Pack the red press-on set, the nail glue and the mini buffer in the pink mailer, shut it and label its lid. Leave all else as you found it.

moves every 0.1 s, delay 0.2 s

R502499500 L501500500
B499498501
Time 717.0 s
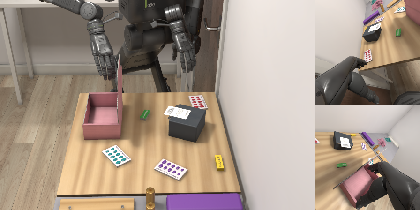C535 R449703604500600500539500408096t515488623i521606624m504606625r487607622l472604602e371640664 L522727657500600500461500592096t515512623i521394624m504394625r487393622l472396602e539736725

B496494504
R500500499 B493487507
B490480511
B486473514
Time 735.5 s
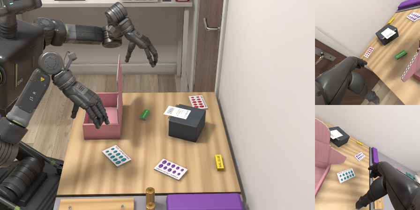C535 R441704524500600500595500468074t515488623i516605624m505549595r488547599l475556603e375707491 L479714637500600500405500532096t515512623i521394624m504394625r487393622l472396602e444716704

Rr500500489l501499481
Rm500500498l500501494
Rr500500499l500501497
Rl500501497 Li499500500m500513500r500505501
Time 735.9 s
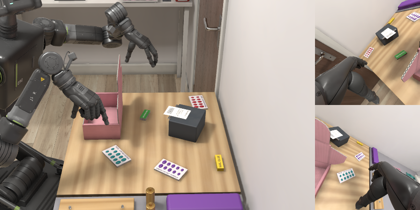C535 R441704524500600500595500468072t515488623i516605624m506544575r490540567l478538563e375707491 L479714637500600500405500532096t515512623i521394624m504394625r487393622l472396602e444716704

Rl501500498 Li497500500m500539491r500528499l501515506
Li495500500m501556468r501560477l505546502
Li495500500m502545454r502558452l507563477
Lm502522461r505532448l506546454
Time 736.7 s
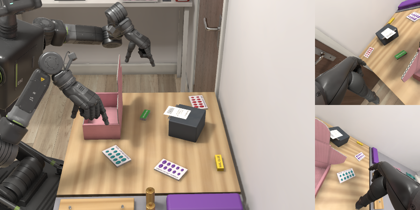C535 R441704524500600500595500468072t515488623i516605624m506544575r490540566l479539559e375708491 L479714637500600500405500532072t515512623i515395624m506456576r491460568l478462565e444716704

L501499500t500499500i500501500
L513502495501497500500i500501500e504493497
L530506488502493499500i500499500e508484493
L547511482502489499500i500499500e512482483
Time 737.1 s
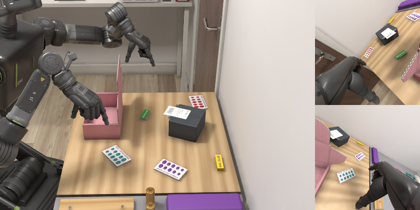C535 R441704524500600500595500468072t515488623i516605624m506544575r490540566l479539559e375708491 L481714637500600500405500531070t515511623i515396624m506456575r490460566l478461560e444715704

L557513479502487499500e515489470
L562515478502486499500e517494460
L563516477503486499500e516494453
L562516477503486499500e514491448
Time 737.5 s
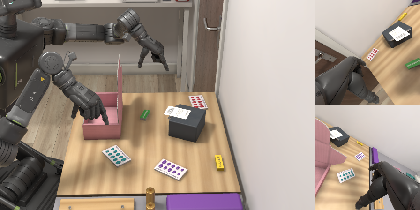C535 R441704524500600500595500468072t515488623i516605624m506544575r490540566l479539559e375708491 L500719630500600503401499517071t515511623i515395624m506456575r490460566l478460560e450710693

L561515477503486498500e511487444
L554517480502488498500
L545518483502490498500
L538520487502491499500
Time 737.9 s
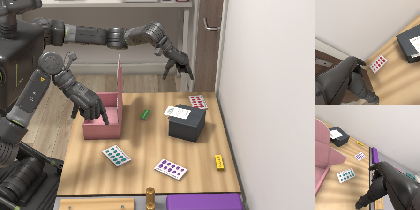C535 R441704523500600500595500468072t515488623i516605624m506544575r490540566l479539559e375707491 L527727619498600507400499496071t515511623i515395624m506456575r490460566l478460560e454705672

L526523491501494499500
L514525496500496499500
L505518500
hold
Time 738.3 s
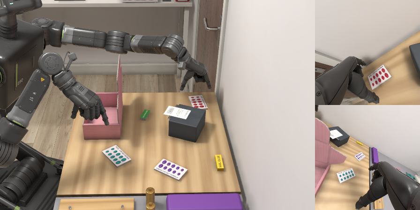C535 R441704523500600500595500468072t515488623i516605624m506544575r490540566l479539559e375707491 L538735615498600509401499487071t515511623i515395624m506456575r490460566l478460560e454702656

hold
hold
hold
L499509501t500490501i500504501
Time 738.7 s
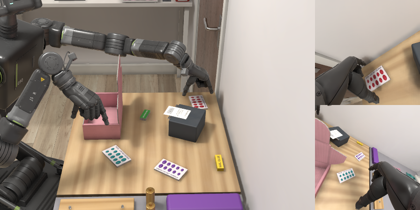C535 R441704523500600500595500468072t515488623i516605624m506544575r490540566l479539559e375707491 L539738615498600509401500486071t515511623i515395624m506456575r490460566l478460560e454703656

L499519501
L499523502t500491501i500505501
L500519502500500499500t500493500i500507500
L500512502t500493500i500507500
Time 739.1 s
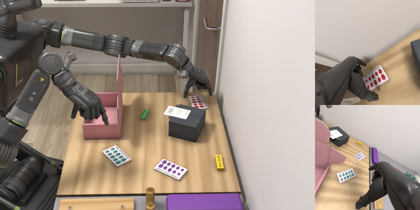C535 R441704523500600500595500468072t515488623i516605624m506544575r490540566l479539559e374707491 L539743615498600509401500486060t515502624i515399625m506456575r490460566l478460560e453706656

L499505501t500494500i500506500
Lt500493500i500507500
Lt500494500i500507500
L499500501t500495500i500506500
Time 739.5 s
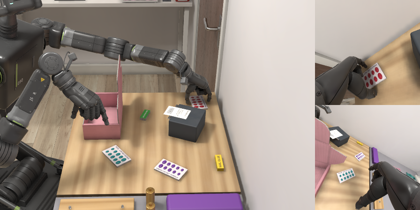C535 R441704523500600500595500468072t515488623i516605624m506544575r490540566l479539559e374707491 L540748615499600509401500486048t515495624i515407625m506456575r490460566l478460560e453708657

Lt500495500i500506500
Lt500496500i500506500
Lt500497500i500506500
Lt500498500i500503500
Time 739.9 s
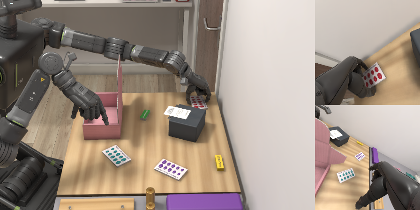C535 R441704523500600500595500468072t515488623i516605624m506544575r490540566l479539559e375707491 L540748615499600509401500486037t515488624i515416625m506456575r490460566l478460560e453709657

Lt500493500i500508500m500500498r500499498l501500498
Lt501487499i501512499m500500497r500500497
Li501512499m500500497r500500497l501500497
Lt501486498i501513499m500500497r500500497
Lm500500497r500500497l501500498
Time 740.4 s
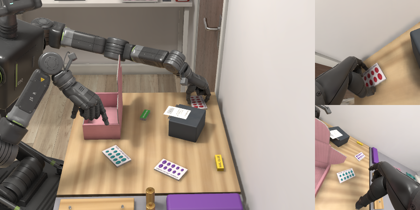C535 R441704523500600500595500468072t515488623i516605624m506544575r490540566l479539559e375707491 L540748615499600509401500486036t515488624i515418625m506456571r490460563l479460557e453709657

Lm500500497r500500497l500500498
Li501514499m500500497r500500497l500500498
L498498502
Lm500500497r500499497l500499498
hold
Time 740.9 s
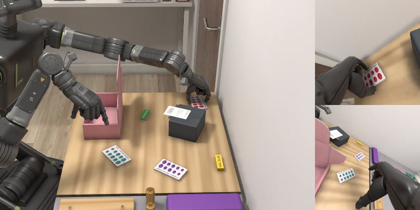C535 R441704523500600500595500468072t515488623i516605624m506544575r490540566l479539559e375707491 L539748615499600509401500486036t515487624i515417625m506456567r490460560l479460554e453709657

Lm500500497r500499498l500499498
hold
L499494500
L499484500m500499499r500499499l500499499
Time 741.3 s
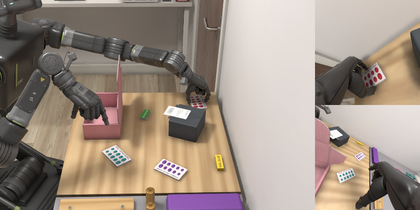C535 R441704523500600500595500468072t515488623i516605624m506544575r490540566l479539559e375707491 L539748616499600509401500486036t515487624i515418625m506456564r490459557l478459552e453709657

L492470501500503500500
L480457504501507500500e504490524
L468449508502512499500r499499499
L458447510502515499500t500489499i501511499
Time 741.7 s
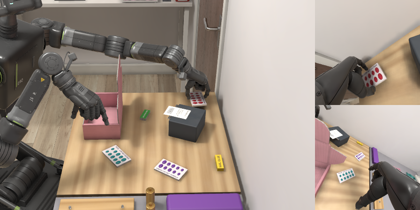C535 R441704523500600500595500468072t515488623i516605624m506544575r490540566l479539559e375707491 L535735616500600510400501493020t516477623i516429624m506455563r490458556l478458551e454706662

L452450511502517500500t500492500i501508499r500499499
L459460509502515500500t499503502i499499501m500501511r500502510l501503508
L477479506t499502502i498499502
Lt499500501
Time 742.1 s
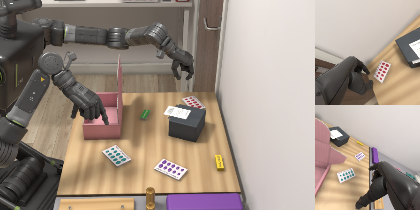C535 R441704524500600500595500468072t515488623i516605624m506544575r490540566l479539559e374707491 L519717620505599512401503513012t515472624i516434625m506457569r490460561l479460555e454704677

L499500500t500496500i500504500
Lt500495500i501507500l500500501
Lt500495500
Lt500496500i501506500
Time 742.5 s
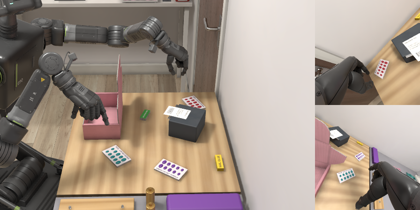C535 R441704523500600500595500468072t515488623i516605624m506544575r490540566l479539559e375708491 L518717620504599512401502514008t515470624i515437626m506456574r490460566l479461559e454704678

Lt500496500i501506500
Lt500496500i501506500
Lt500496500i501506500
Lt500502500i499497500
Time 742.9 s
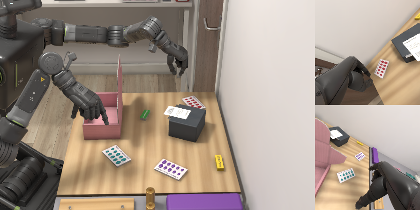C535 R441704524500600500595500468072t515488623i516605624m506544575r490540566l479539559e375707491 L518717620504599512401502514000t515465624i517444626m506456574r490460566l478461560e454704678

L501500500500498500500t500509500i498488499
L503502500499496500500t500515500i498482499
L504503499499495500500t500517500i499480500
L505503498498494500500t500518500i500481500
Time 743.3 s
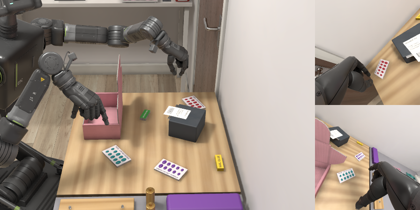C535 R441704524500600500595500468072t515488623i516605624m506544575r490540566l479539559e375707491 L519717620503599512401502511010t515471624i515436625m506456574r490460566l478461560e454704677

L506504498498493500500t500518500i500482500
L507505498498492500500t500518500i500482500
L508506498498491500500t500518500i500482500
L510506497498490500500t500518498i500483498
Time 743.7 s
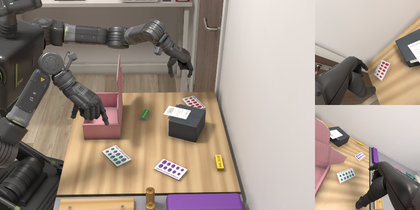C535 R441704523500600500595500468072t515488623i516605624m506544575r490540566l479539559e375707491 L522720618502600509400502500050t515497625i515408626m506456574r490460566l478461560e454704674

L510506498498490500500
L510506497498490500500t500506499
L509506498498489500500
L509506497497489499500
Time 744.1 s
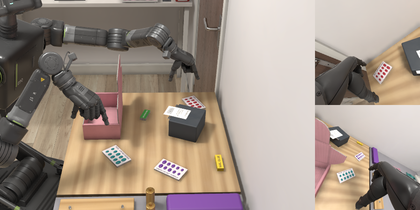C535 R441704523500600500595500468072t515488623i516605624m506544575r490540566l479539559e375707491 L526723617500600507401501488070t515511623i515397624m506456574r490460566l478461560e455704669

L509507497497490499500
L510507498498490499500
L510507498498489500500
L509508498498490500500
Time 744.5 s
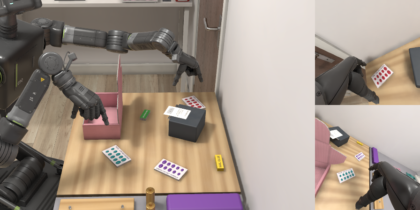C535 R441704523500600500595500468072t515488623i516605624m506544575r490540566l479539559e375707491 L530726615500600503404501473070t515512623i515397624m506456574r490460566l478461560e454703663

L507511497498491499500
L506512498498493499500
L504513500499495499500
L502513500499497500500
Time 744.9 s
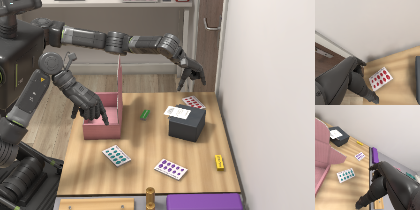C535 R441704523500600500595500468072t515488623i516605624m506544575r490540566l479539559e375707491 L534731614500600500408500460070t515512623i515397624m506456574r490460566l478461560e454703657

L500512501
L500509501
L500506501
L499505501
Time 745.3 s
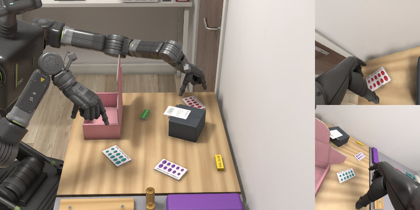C535 R441704523500600500595500468072t515488623i516605624m506544575r490540566l479539559e375707491 L534736614500600500409500458070t515512623i515397624m506456574r490460566l478461560e453705656

L499504501
L499503501
hold
L499500501
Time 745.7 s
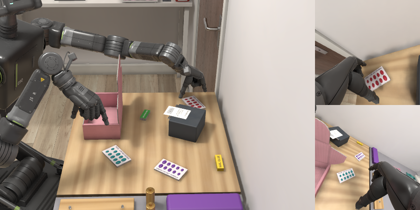C535 R441704523500600500595500468072t515488623i516605624m506544575r490540566l479539559e375707491 L534738614500600500409500458070t515512623i515397624m506456574r490460566l478461560e453706656

hold
hold
L499509501500499500500t500498501i500503501
L499518501t500496501i500505501
L500523500t500495501i500505501
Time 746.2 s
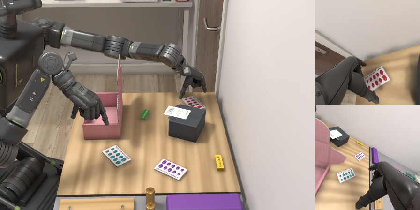C535 R441704523500600500595500468072t515488623i516605624m506544575r490540566l479539559e375707491 L534739614500600500409500458070t515511623i515397625m506456574r490460566l478461560e453706655

L500519501500500499500t500494501i500504500
L499512501i500504500
Li500504500
L499500501i500504500
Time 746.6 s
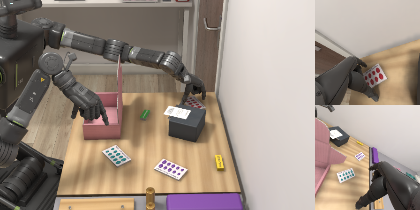C535 R441704523500600500595500468072t515488623i516605624m506544575r490540566l479539559e375707491 L535747614500600500409500457060t515505624i515404626m506456574r490460566l478461560e452711655

Li500504500
Lt500499499i500503500
Lt500497500i500504500
L499500501t500497500i500504500
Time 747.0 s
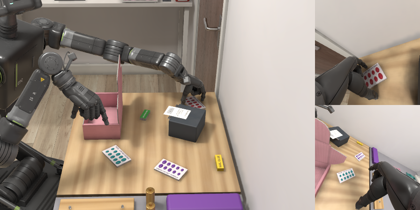C535 R441704523500600500595500468072t515488623i516605624m506544575r490540566l479539559e375707491 L535748614500600500409500457055t515503625i515410626m506456574r490460566l478461560e452711655

Lt500496500
Li500504500
Lt500497500
Lt500497500i500504500
Lt500497500i500504500
